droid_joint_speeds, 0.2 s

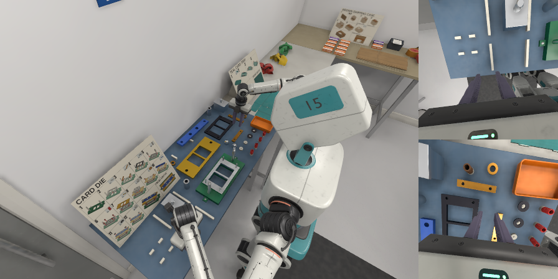R joints 113 63 -122 95 -80 77 -59, 468 -386 930, 1 0 -100, -100 4 -1, 35. L joints 129 91 -116 128 98 -101 38, 311 385 1001, 0 0 -100, -1 -100 0, 44. Torso joints 373. Base. Camera 126 569 1896, 33 -57 -75, -86 -51 2

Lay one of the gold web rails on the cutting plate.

[0.08, 0.05, 0.02, 0.15, -0.01, 0.08, 0.10, 0.73, 0.00, 0.01, 0.00, 0.01, 0.00, 0.00, 0.00, 0.65, 0.000, 0.000, 0.000, 0.00]
